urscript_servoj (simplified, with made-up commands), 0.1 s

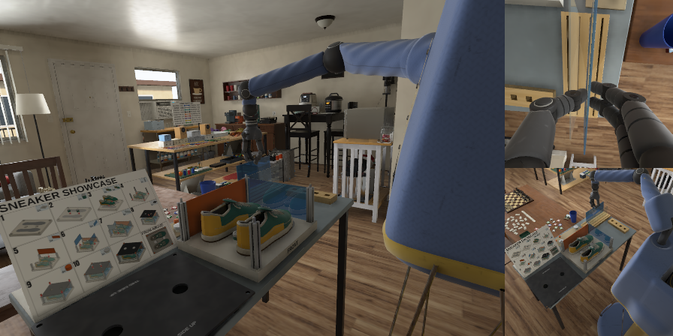R joints 105 34 -124 63 -74 23 114, 952 -443 191, -3 0 -100, 100 7 -3, 0, tips 0 -11 176, 15 9 177, -15 9 178. Torso joints 739. Base. Camera 54 610 476, 64 -74 -23, -76 -65 -4
servoj([1.8367, 0.5916, -2.1708, 1.0911, -1.2968, 0.4048, 1.9839])
rq_move(255)
set_thumb([0.000, -0.011, 0.176])
set_index([0.015, 0.009, 0.177])
set_middle([-0.015, 0.009, 0.178])
set_torso([0.739])
set_base([0.000, 0.000, 0.0000])

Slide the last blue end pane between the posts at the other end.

servoj([1.8443, 0.5906, -2.1704, 1.0908, -1.3064, 0.4085, 1.9809])
set_thumb([0.000, 0.010, 0.165])
set_index([0.015, -0.007, 0.170])
set_middle([-0.015, -0.008, 0.170])
set_base([0.000, 0.000, 0.0001])
